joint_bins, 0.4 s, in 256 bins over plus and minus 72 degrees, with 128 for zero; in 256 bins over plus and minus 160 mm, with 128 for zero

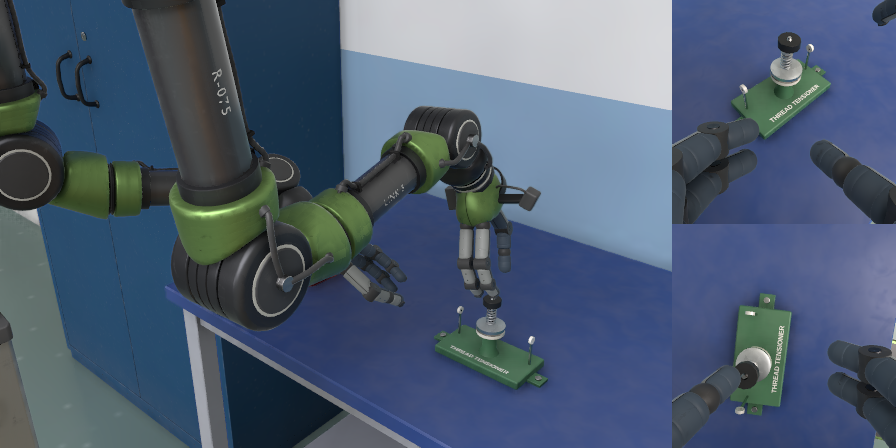R joints -10 2 99 -6 -59 168, 555 -182 176, 8 -23 -97, -95 -32 -1, 57, tips 0 -38 145, 12 37 147, -12 36 146. L joints -19 -6 87 63 -66 28, 479 -58 130, 60 -51 -62, -65 -76 0, 34, tips 0 26 145, 12 -25 147, -12 -25 147. Torso joints 816. Base. Camera -198 -751 708, 57 69 -44, 76 -65 -3

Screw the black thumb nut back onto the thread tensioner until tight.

128 128 128 127 128 128 116 128 128 128 128 128 128 128 128 128 128 128 128 128 128 128 69 128 128 128 128 128 128 128 128 128 128 128 128 128
